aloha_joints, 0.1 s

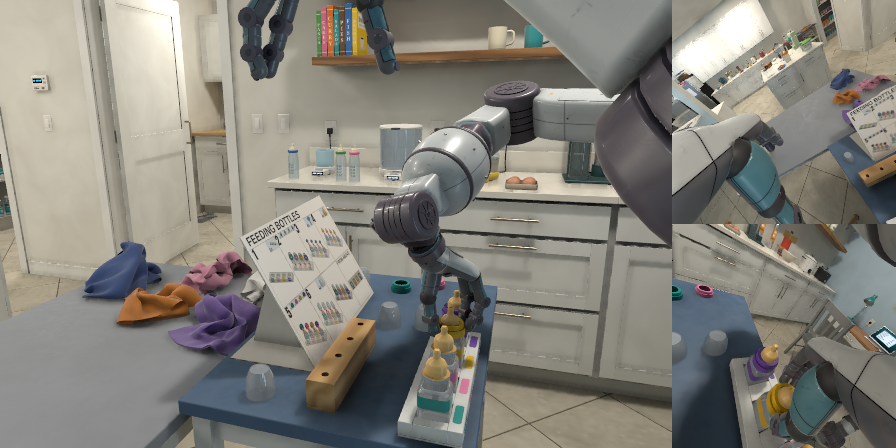R joints 119 30 -112 102 106 -103 -152, 591 -136 107, 0 0 -100, -74 -67 0, 48, tips 21 23 153, 30 92 155, 6 91 155. L joints 121 46 -56 104 72 -104 49, 715 214 567, 0 0 -100, -100 0 0, 119, tips 22 14 152, 30 -130 154, 6 -130 154. Torso joints 463. Base. Camera 529 785 535, 29 -93 -25, -96 -29 -2
[2.116, 0.807, -0.983, 1.811, 1.254, -1.824, 0.856, 1.00, 0.022, 0.014, 0.152, 0.030, -0.130, 0.154, 0.006, -0.130, 0.154, 2.069, 0.528, -1.948, 1.781, 1.857, -1.795, -2.656, 0.40, 0.021, 0.023, 0.153, 0.030, 0.092, 0.155, 0.006, 0.091, 0.155, 0.463, 0.000, 0.000, 0.000]

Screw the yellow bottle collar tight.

[2.118, 0.806, -0.984, 1.811, 1.254, -1.825, 0.857, 1.00, 0.022, 0.014, 0.152, 0.030, -0.130, 0.154, 0.006, -0.130, 0.154, 2.042, 0.584, -1.914, 1.723, 2.016, -1.700, -2.377, 0.27, 0.023, 0.045, 0.148, 0.030, 0.078, 0.151, 0.006, 0.084, 0.152, 0.462, 0.000, 0.000, 0.000]
